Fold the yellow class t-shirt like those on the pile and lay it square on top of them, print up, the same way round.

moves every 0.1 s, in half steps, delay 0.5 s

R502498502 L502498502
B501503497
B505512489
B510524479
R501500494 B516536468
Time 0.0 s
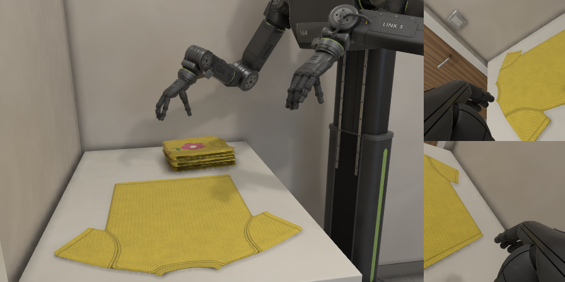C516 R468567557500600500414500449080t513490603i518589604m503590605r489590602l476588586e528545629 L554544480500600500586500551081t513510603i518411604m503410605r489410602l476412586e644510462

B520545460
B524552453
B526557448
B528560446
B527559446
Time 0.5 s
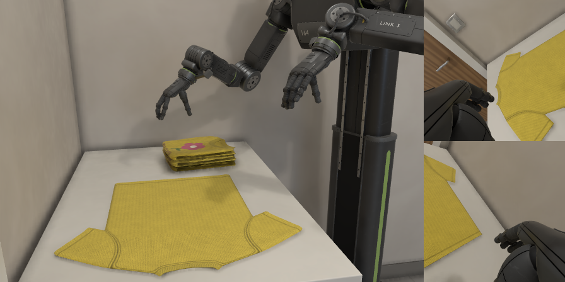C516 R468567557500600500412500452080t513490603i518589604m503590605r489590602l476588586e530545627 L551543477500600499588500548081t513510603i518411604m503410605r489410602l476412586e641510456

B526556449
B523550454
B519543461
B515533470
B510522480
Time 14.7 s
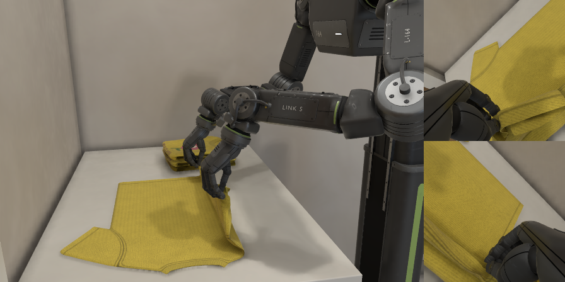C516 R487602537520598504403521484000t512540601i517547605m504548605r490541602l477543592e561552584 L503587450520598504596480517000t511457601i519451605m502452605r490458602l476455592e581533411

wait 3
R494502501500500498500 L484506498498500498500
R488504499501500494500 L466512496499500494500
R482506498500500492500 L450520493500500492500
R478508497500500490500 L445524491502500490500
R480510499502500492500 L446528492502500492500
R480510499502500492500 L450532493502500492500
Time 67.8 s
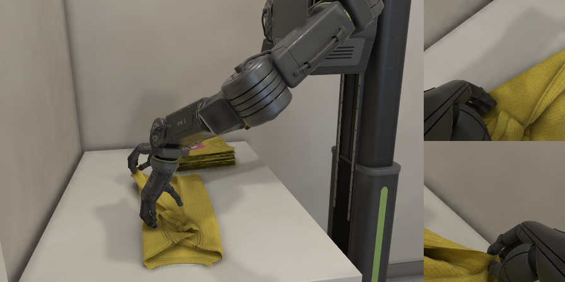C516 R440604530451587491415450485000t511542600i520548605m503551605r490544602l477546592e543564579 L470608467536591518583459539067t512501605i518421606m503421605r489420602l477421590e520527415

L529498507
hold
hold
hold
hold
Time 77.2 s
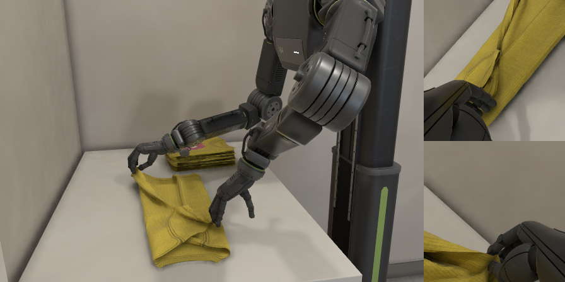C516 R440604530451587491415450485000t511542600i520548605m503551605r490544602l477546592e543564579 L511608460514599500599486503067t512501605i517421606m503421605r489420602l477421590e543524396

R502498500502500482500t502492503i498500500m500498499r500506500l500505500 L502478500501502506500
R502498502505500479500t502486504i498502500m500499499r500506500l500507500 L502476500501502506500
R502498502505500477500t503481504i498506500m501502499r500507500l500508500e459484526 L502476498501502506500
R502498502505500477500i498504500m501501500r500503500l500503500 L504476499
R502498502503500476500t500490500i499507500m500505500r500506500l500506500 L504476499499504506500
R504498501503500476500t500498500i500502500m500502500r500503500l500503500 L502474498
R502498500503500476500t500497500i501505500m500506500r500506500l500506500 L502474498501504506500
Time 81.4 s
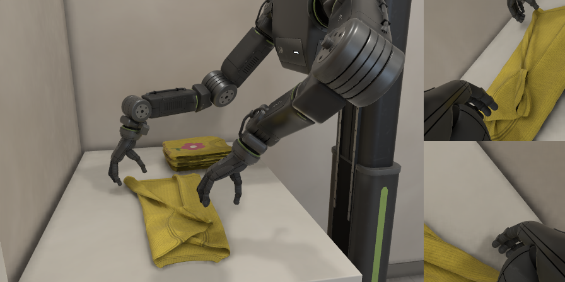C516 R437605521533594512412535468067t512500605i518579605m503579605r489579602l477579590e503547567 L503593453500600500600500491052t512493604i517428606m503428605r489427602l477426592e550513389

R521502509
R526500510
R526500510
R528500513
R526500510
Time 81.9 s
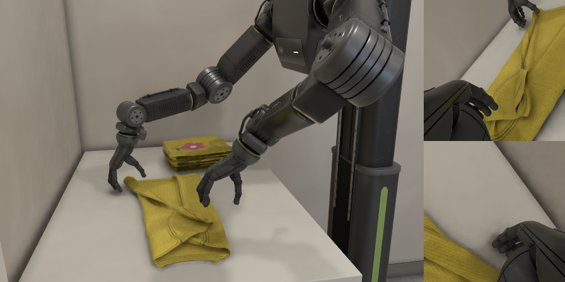C516 R437609520537592516416540464067t513500605i518579605m503579605r489579602l477580590e500545565 L503593453500600500600500491052t512493604i517428606m503428605r489427602l477426592e550513389

R524498510
R519498508
hold
hold
hold
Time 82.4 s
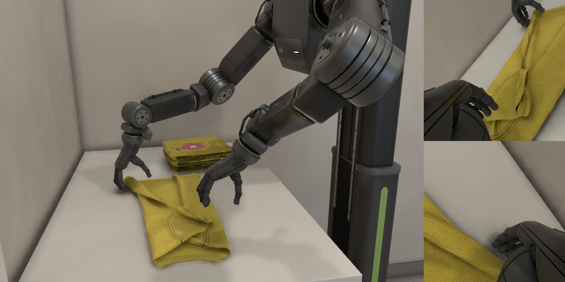C516 R441609522537591517416541464067t513499605i518579605m503579605r489579602l477580590e503547569 L503593453500600500600500491052t512493604i517428606m503428605r489427602l477426592e550513389

hold
R503494503
R507490504
R507484504498500500500
R509484506e496494518
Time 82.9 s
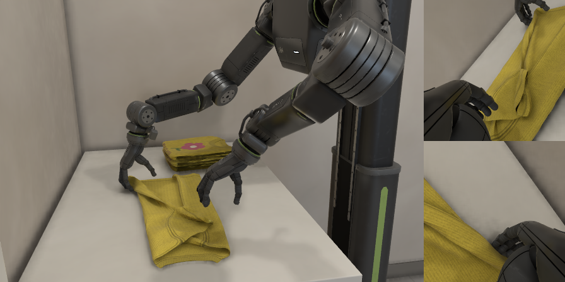C516 R444609523537591517416541464067t513499605i518579605m503579605r489579602l477580590e505548572 L503594453500600500600500491052t512493604i517428606m503428605r489427602l477426592e550513389

R513486507e495492523
R517490508e496492528
R521494509e500494527
R522494509e500494527
R524494510e502494527
R525496508e500492527
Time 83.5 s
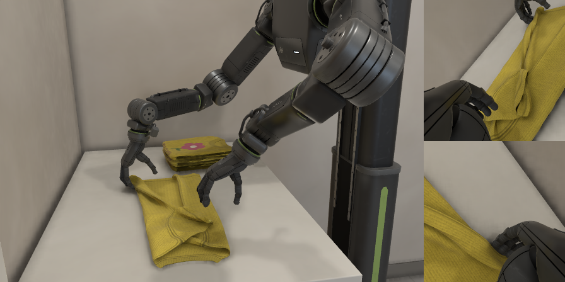C516 R446607524537591516416541463067t513499605i518579605m503579605r489579602l477580590e505548575 L503594453500600500600500491052t512493604i517428606m503428605r489427602l477426592e550513389

R524496510e500492525
R522496509e501492523
R517496508e500494516
hold
hold
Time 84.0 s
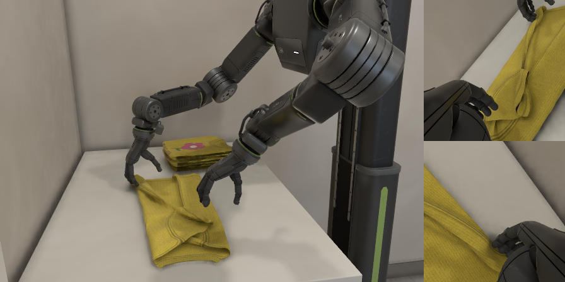C516 R449606525537591516416541463067t513499605i518579605m503579605r489579602l477580590e505547579 L503593453500600500600500491052t512493604i517428606m503428605r489427602l477426592e550513389

hold
hold
R507500504500500502500
R513502507499502504500e502496517
R521504509e503494523
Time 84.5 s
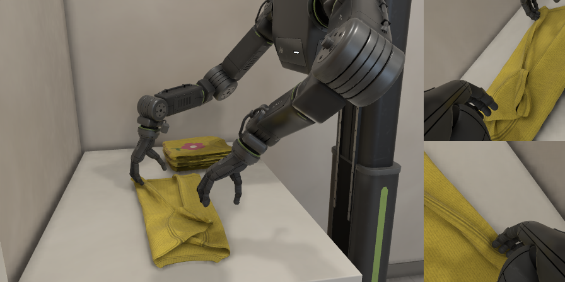C516 R452606526537591516416541463067t513499605i518579605m503579605r489579602l477580590e505546583 L503593453500600500600500491052t512493604i517428606m503428605r489427602l477426592e550513389

R522504509499504504500e504492526
R522502511499504504500e507496524
R522502511499504504500e512500521
R522502511499504504500e514502520
R524502510497504503500
R524502510
R524502510497504503500
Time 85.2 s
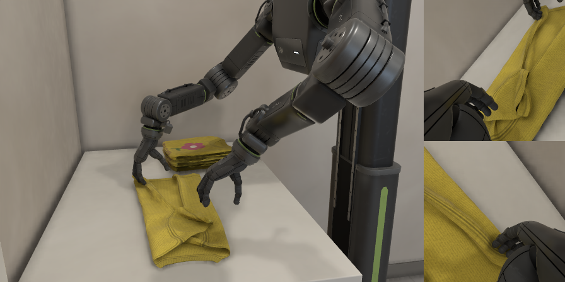C516 R454606527536592515415539464067t513499605i518579605m503579605r489579602l477580590e506545586 L503593453500600500600500491052t512493604i517428606m503428605r489427602l477426592e550513389

R524502510
R524502510499504504500
R524502510
R522500511
R517500508500502502500
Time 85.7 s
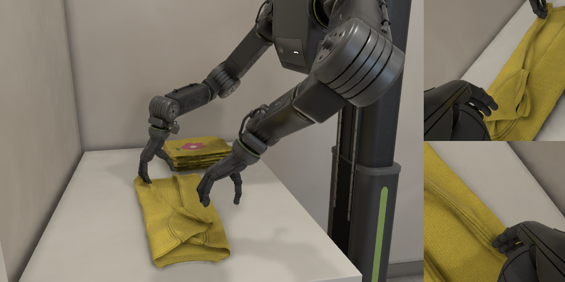C516 R458607529534593513413537466067t513499605i518579605m503579605r489579602l477580590e509545591 L503593453500600500600500491052t512493604i517428606m503428605r489427602l477426592e550513389

hold
hold
hold
R502498500
hold
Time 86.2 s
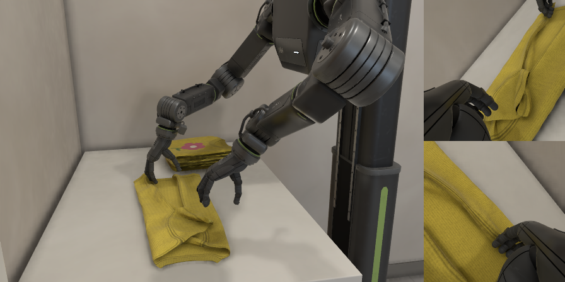C516 R463607530532594512412535467067t513499605i518579605m503579605r489579602l477580590e512546594 L503593453500600500600500491052t512493604i517428606m503428605r489427602l477426592e550513389

Rt500502500i500498500m500498500r500498500l500499500 L502500500500502502500i500499500r500501500l500501500
R500494502496502507500t500505500i500497500 L495500493501506504500t500499500i500501500
R497490503494504515500t500502500m500498500l500499501 L488504483503512507500i500502500m500501500r500502500l500501500
R497486503493506521500t500505500i500497500m500498500r500498500l500499501 L481504475502516511500t500495500i500502500r500501500l500501500
R495484503493506523500t500512500i500493500m500495500r500497500l500497501 L478506470504518511500t500498500m500502500r500502500l500501500
R495484503492506525500t500501500i500499500m500499500r500497500 L476504470503520513500t500496500i500501500l500501500
R495484505490506524500t500508500i500494500m500496500r500496500l500496501 L477506468503520513500t501491499i500505499m500503500r500502500l500502500
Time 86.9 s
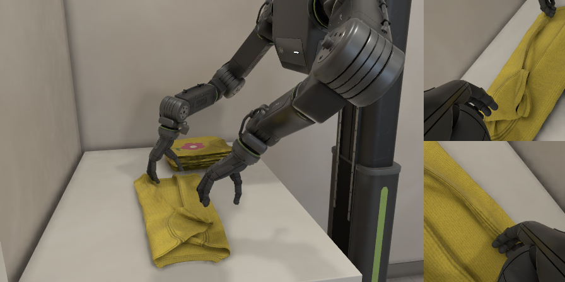C516 R464607531532594512412534468065t513500605i518578605m503578605r489579602l477579590e513546595 L503594453499600500600501490053t512493604i517428606m503428605r489428602l477427592e550513389

R497484505490506524500t500497500i499500500m500498500 L477506468503520513500t500499500i500501500m500500501l500501500
R495486505490508524500t500499500i500498500m500497500l500500499 L476506470503520513500t500494500i500503500m500502500r500502500l500502500
R495492503492508527500t500498500m500498500r500498500 L476504470503520513500t499504500i500500501r500501500l500501500
R493498505493506529500t500501500i500498500m500497500r500498500l499502499 L474506469503520513500t500502500i500501500m500502500r500501500l500501500
R493502505493506531500t500503500m500499500r500498500l499501499 L469508472505520513500r500501500
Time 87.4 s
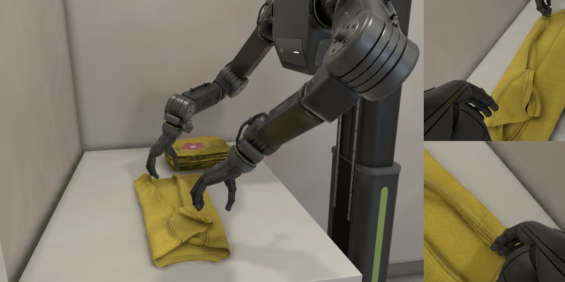C516 R462605531519598507407520470052t513508605i518573605m503575605r489575602l477574592e516546598 L499595448493600502598507480047t513489605i517430606m503430605r489430602l477428592e554511387

R491504504493506531500t501511499i500494500m500498500r500497500l499500499 L467514476507520516500i500501499m500502500r500502500l500501500
R491506504493506531500t500500499i500499500m500499500l499501499 L464518477509522516500i500501500
R491506504493506531500t500508499i500495500m500496500r500497500l499500498 L462518479509522516500m500501500l500502500
R493506505493506529500t499497500i501500500m500497500l499501499e531514499 L465518482507522514500t500495500i500502500m500501500l500501500
R493506505494506527500i500499500l500501498 L466516488507520514500t500499500i501500500
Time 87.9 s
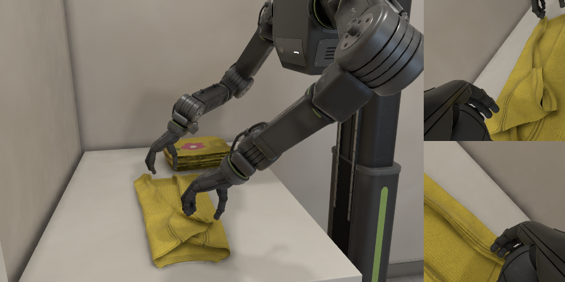C516 R460603532502600501404502474049t513509605i518570605m503571605r490571602l478570593e521547601 L494596442485599506593516467042t513487604i517433606m503432605r489432602l477431592e557509386

R495506505494504527500t500498500m499500500r500498500l500502499 L468516489508520512500t500499500i500501500r500501500l500501500
R495506505494504525500m500498500l500499499 L471518483506518512500m500501500
R493506503494504527500t500501500i500498500l500499500 L473520473504516511500i500502500r500502500e568610554
R491506504494506527500t500504500m500499500r500498500l500497500 L473520467505516513500t500496500m500501500l500501500
R491508504493506529500t500501500i500499500m500499500 L471520467507516516500t500499500i500501500
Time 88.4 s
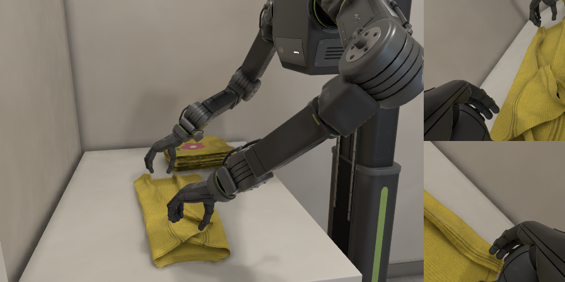C516 R457605532480598496404480479040t512513604i518566605m504567605r490568602l477569592e528551602 L485599438475596515584529454038t513485604i518435605m503434605r489434602l477432592e561516387

R493506505495506523500t500505500i500498500m500499500 L477514476507512514500
Rt500499500i500499500 L485508486504508509500
Lt500501500
Ri500501500
R502498500
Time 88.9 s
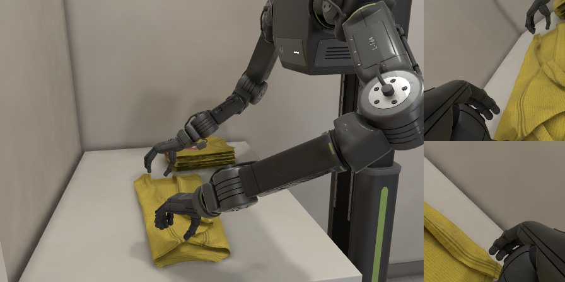C516 R455606533465593493408464482037t513515604i518564605m503565605r490565602l477567592e533553600 L479603436472593522576536446036t513485604i518436605m503435605r489435602l477433592e569531394

hold
hold
R496502501501500496500 L502504502502500502500
R489504502503500488500 L502510502503500505500
R485506503504500484500 L502518502505498505500
R483508502503500480500 L500520502505498505500
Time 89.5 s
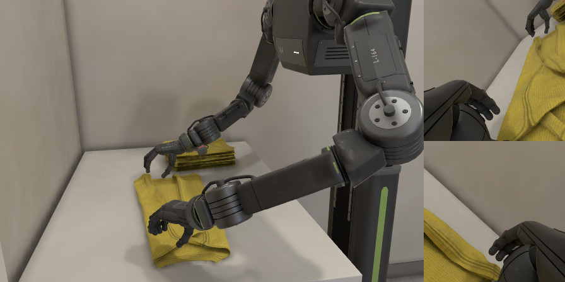C516 R454606533457590492411456485037t512514604i518564605m503565605r490565602l477566592e537556598 L477604433468591526571541443037t513485604i518436605m503435605r489436602l477434592e571540400

R481508502503500478500 L500522502505498507500
R481508502503500478500 L502520502505500507500
R484508500504498482500 L497516505
R488506499503498486500 L489510512
R492508500503500488500 L482504514
R494508501501500488500 L479500518
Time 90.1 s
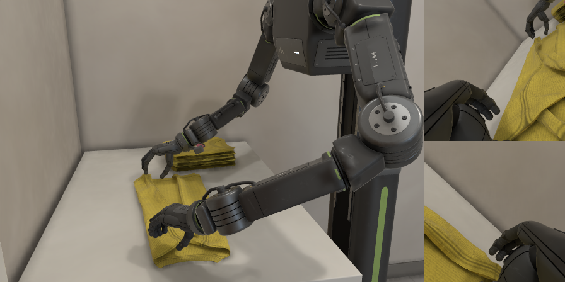C516 R452607533463593494409462484037t512514604i518564605m503564605r490565602l477566592e534555598 L476607433466590527571544444037t513485604i518436605m503435605r489436602l477434592e571543403

R494508501500500490500 L479498518
R494508501500500490500e478492497 L479498520
R494508501502500490500 L479498520
R494508501502500490500 L479498520
L484498515
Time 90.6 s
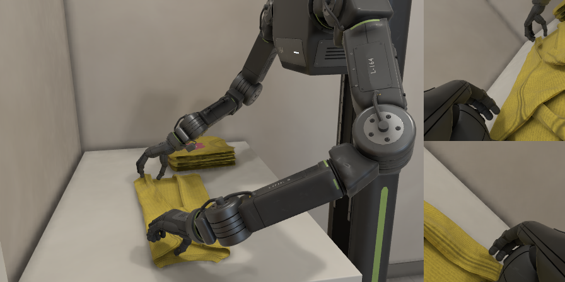C516 R449609533474596496405474483037t512514604i518564605m503564605r490565602l477566592e528553597 L475610435463588529569547445037t513485604i518436605m503435605r489436602l477434592e570546407

hold
hold
hold
hold
R502500500500500498500t500501500i500499500r500497500l500497500 L500500502495500495500t500499500i500501500r500503500l500504500
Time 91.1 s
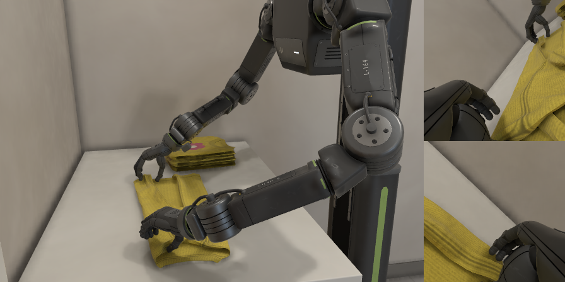C516 R448611533482598497403481483037t512514604i518564605m503564605r490565602l477566592e523552596 L470610438463588529569547445037t513485604i518436605m503435605r489436602l477434592e566547409

R504500501501502496500t501511498i500494499m500497499r500494500l500494500 L500502502489500487500t500493499i500504499m500502499r500506500l500506500
Rt502524494i500487497m500494498 L500504502484500482500t500498500i500502500m500502500r500502500l500502500
R506500501501500496500t504535487i499481495m500489498r500496500 L500504502482500479500t500496500i500502500m500501500r500504500l500503500
R506500501501500496500t503530487i499483495m500489498r500496500l500497500 L500504500483500478500t501486497i500508499m500504500r500503500l500503500
R505500503501500494500t502518492i499488496m500491498r500495500l500495500 L502502500483500478500t500497500i500504500m500504500
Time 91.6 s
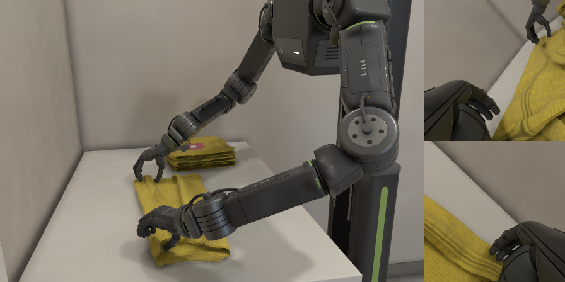C516 R448612533483598497403482483037t512514604i518564605m503564605r490565602l477566592e523552596 L469610439463588529569547445037t513485604i518436605m503435605r489436602l477434592e565548409

Rt501508497i500489497m500494499r500494500l500493500 L502502498483500478500t500499500i500503500m500504500
R504500501499500496500t500504499i500490498m500497500r500494500l500494500 L502502498483498478500t499502502i500501501m500504501r500502500l500502500
R504500501t500500501i501491498m500498501r500495500l500495500 Lm500504500r500502500
R506500501500500498500t499499502i500492499r500496500l500496500 L503500497492498490500t501487496i500507498m500504499r500505500l500504500
Rt499498502i500493498r500497500 L505500497t503471488i499516495m500508497r500506500l500506500
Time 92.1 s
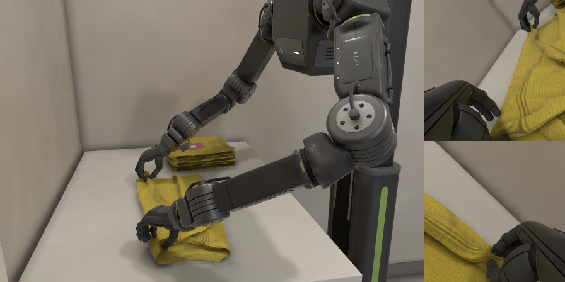C516 R449612533485599498403485483000t515541597i517552603m503553603r490557602l477559592e523552596 L469611439475595520574532441022t513475603i518443605m503439605r489442602l477440592e560541403

R506500501t500501501i500493498m500498500r500497500l500497500 L507500497t504466483i499519493m500510497
R506500501m500498500 Li500515494m500508497r500503500
R506502501t501506498i500493498m500497499 L506498499i500516494m501507498r500503500l501503500
Rt501512494i499489496m501495498r500498500l500499500 L504498499t503479488i500518493r500503500l500503500
R505500503t502515492i499487495m501494498l500499500 L507498497t504479487m501508497r500503500l500503500
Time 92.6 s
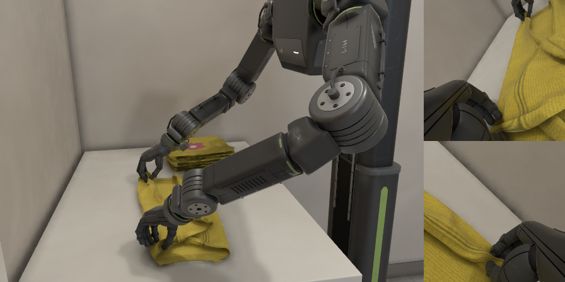C516 R449612533488599498402488483000t514539600i518551605m503551604r490549602l477551592e522551596 L470612438486598511578518440012t513471603i517448604m503445605r489446602l476444592e552533398

R506500501t503521488i499483493m501493497 Lt504478487i496518492m500509497r500503500l500503500
Rt503523486i499482492m500492497l500499500 L507500497i492514494m500512496r500503500l500503500
R506500501t503524485i498481492r500499500l500499500 Lt505478486m500512495r500503500
Rt503524484i496480491m500492496l501498500 L505500497t505477485i493514493m500513494r500503500l500503500
Rt503525484m500492496r500498500 Li496517492m500512495
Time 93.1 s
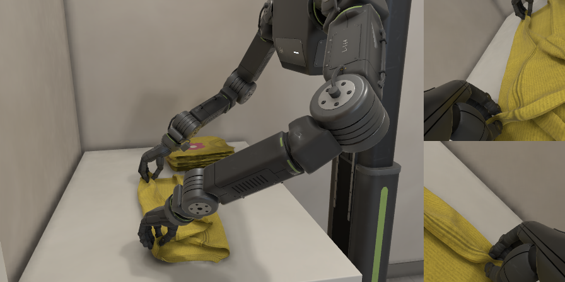C516 R450612533488599498402488483000t514539601i518550605m504549604r490546603l476548592e523552596 L470612438486598511578518440000t513459600i524454604m504448605r489452602l477450592e553533398

Ri497479490l500498500
Li497518491
Ri497478490m501492497r500499500 Lt508477485i497518491m502513495r500502499
hold
Ll500501500
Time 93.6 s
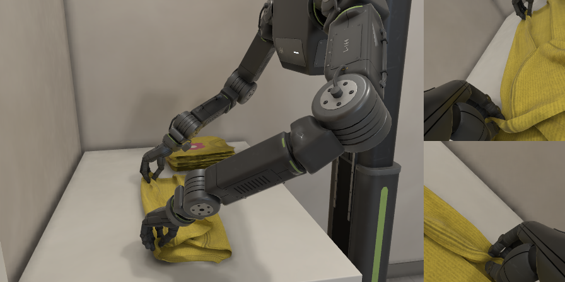C516 R451613533488599498402488483000t514540601i519550605m503547604r490545603l477546592e523552596 L471612437486598511578518440000t510458599i519454604m502449605r489456603l476454592e553533398

Rt504525484i498477490m501492496r500499500l500499500 Lt508476485
Li498519491
Rt504526483m501492496
Rm502491496r500499500l501499500 Lt508476484i498520490m500514493
Lr500502500l501501500
Rt504527483i497477489
hold
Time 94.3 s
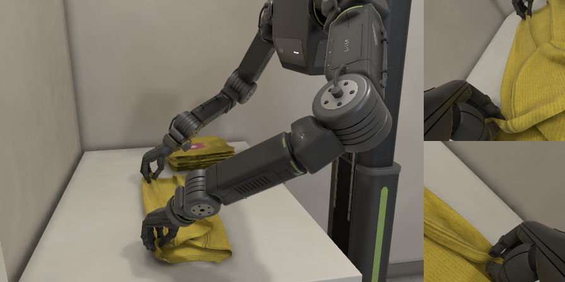C516 R451613533488599498402488483000t514540601i519549606m502546604r490543603l476544592e523552596 L471612437486598511578518440000t509458600i518454605m504449606r489457602l476456592e553533398

hold
Rt504527482i497476489m500490495r500499500l500499500
R500498500
R494494501500500502500 L496496499
R490488500499500504500 L492492498
R486486499499500506500i498475488 L489490495500502500500
R484484496 L489490495
R484484496499500506500 L489490495
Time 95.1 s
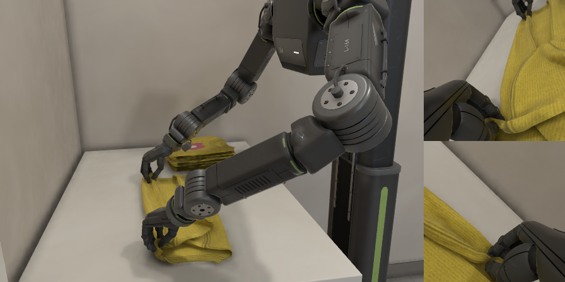C516 R451612533488599498402488483000t514540601i518550606m504546605r490541603l477543592e523552596 L471612437486598511578518440000t509458600i518454605m503449606r489458603l477457592e553533398

R484484496499500506500 L489490495
R484484498499500506500 L489490495
R482484498499500506500 L488490497
R482484498499500506500 L486490497
R482484498499500506500 L486490497
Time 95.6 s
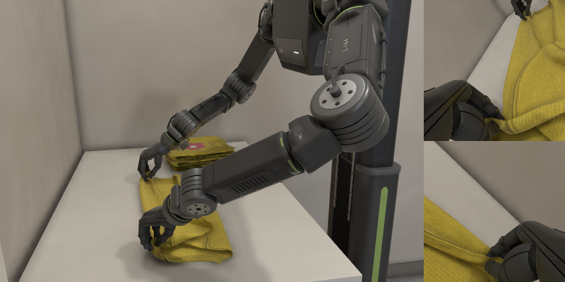C516 R448610533485599498403485483000t514540601i518549606m504546605r490541603l477542592e522551596 L469611436486598511577518439000t509458600i518454605m503449606r489458602l477457592e552533398

R484484498499500506500 L488494497
R486482499499500506500 L489498495
R490482498498500508500 L487502495
R492480498497500512500 L487502495
R494480499497500512500 L486502497
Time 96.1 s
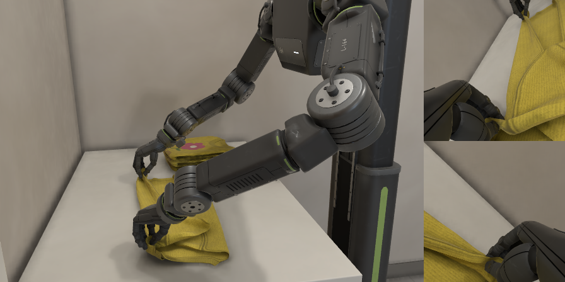C516 R445608532482598497403482484000t514540601i518549606m504546605r490541603l477542592e521551595 L467609435486598511577518439000t509458600i518454605m503449606r489458602l477457592e551533398

R496480501497500514500 L486502497
R496480501499500514500 L486502497
R496480501499500514500 L486504497
R494480501497500514500 L486504497
R496484499497500512500 L488502497
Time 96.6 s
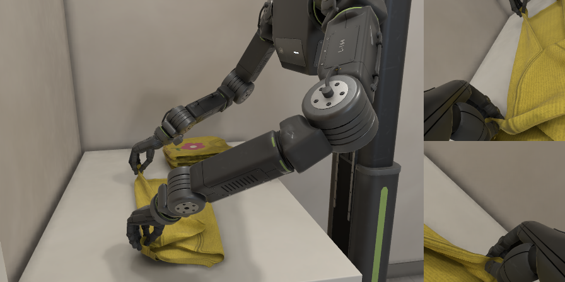C516 R442604531476597496404476484000t514540601i518549606m504546605r490541603l477542592e521551595 L464609434486598511577517439000t509458600i518454605m503449606r489458602l477457592e549534400

R498488500
hold
hold
hold
hold
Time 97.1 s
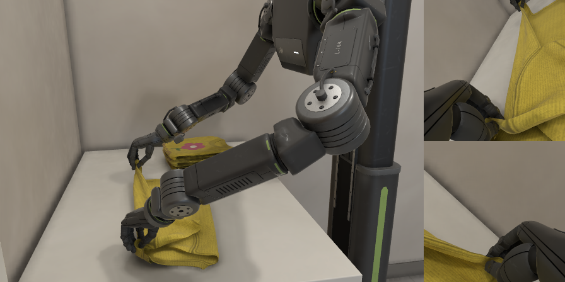C516 R440600531468595494407467484000t514540601i518549606m504546605r490541603l477542592e523552596 L461610433486598511577518439000t509458600i518454605m503449606r489458602l477457592e547535402

R508496502499500504500e501496506 L500500500498500500500
R514492503498500508500 L500502500497500497500
R519488504500500510500 L498504500495500497500
R522486503499500512500 L498504500495500495500
R524486503499500512500 Lt507483491i499515493m501511495r501499500l499498500
R524488503497500514500 Lt505499500i499505498m501506497r501495500l500496500
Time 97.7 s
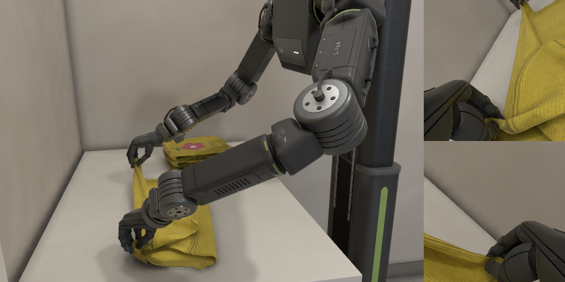C516 R440600531466594494407466484000t514540601i518549606m504546605r490541603l477542592e523552595 L460610433486598511577518439000t509458600i518454605m503449606r489458602l477457592e547535402

R524488503497500514500 L502498500t504514504i499495500m501500499r500490500l499491500
R524488503497500514500 L502496500t503514505i497496501m501502499r500493500l499493500
R526490502499500512500 Lt504520504i498491500m501496499r500492499l500491500
R528494504499500512500 L502496500t501509502i499496500m500498500r500498500l501496500
R530498505498500510500 L502496500t500508500i500493500m500493500r500493500l500493500
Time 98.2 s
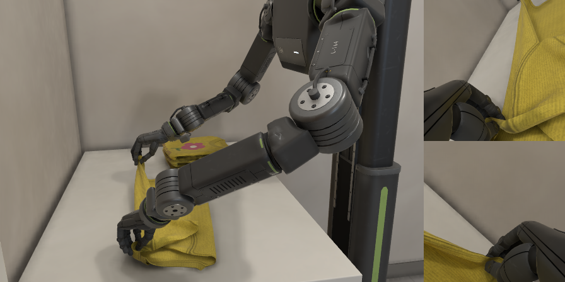C516 R443597531460591493410459484000t514540601i518549606m504546605r490541603l477542592e526552597 L460611433489599508578514438000t509458600i520455605m503449606r489457603l477456592e545535402

R530500505498500510500 L502494498t500500499i500499500m500498500r500498500l500498500
R530500505498500510500 Lt500505500i500495500m500494500r500493500l500493500
R532500505498500510500 L504494499t500501500i500499500m500498500r500498500l500498500
R532500505498500510500 L506486499498498500500t500506500i500493500m500493500r500493500l500493500
R530500505498500510500 L511474498498498498500t500501500i500498500m500498500r500499500l500499500
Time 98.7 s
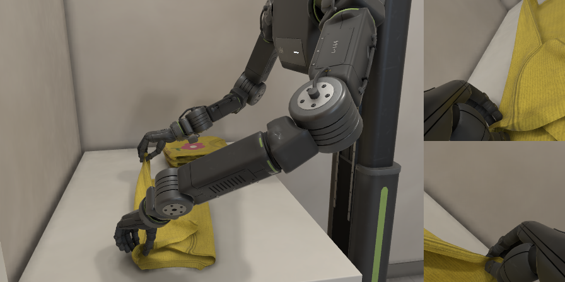C516 R448596532452587492414451485000t514540601i518549606m504546605r490541603l477542592e533554599 L460611433489599508578514438018t513477605i517446605m504447605r489446602l477445592e545534402

R528506504 L513466497497496497500t500505500i500495500m500495500r500495500l500495500
R524510503 L513462499497496497500t500502500i500499500m500499500r500499500l500499500
R523514505 L515462497497496495500t500505500i500496500m500496500r500496500l500495500
R521516505 L515460499499496496500t500502500i500499500m500499500r500499500l501499500
R521516505 L515460497499494496500t500504500i500496500m500496500r500496500l501496500
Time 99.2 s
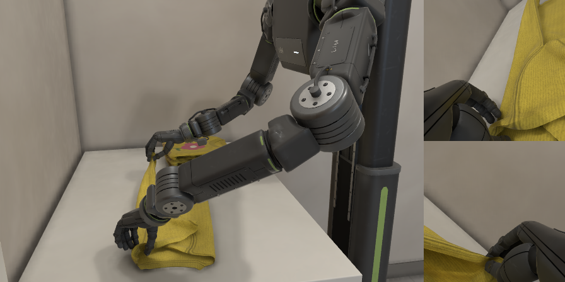C516 R453596532447584491417446486000t514540601i518549606m504546605r490541603l477542592e538555600 L460610432489599508578513439028t513481605i517440605m504440605r489440602l476438592e545534401

R519516504 L515462499m500498500
R516510504 L511470498498496498500t500502500i500498500r500498500
R510506502 L506482499
hold
hold
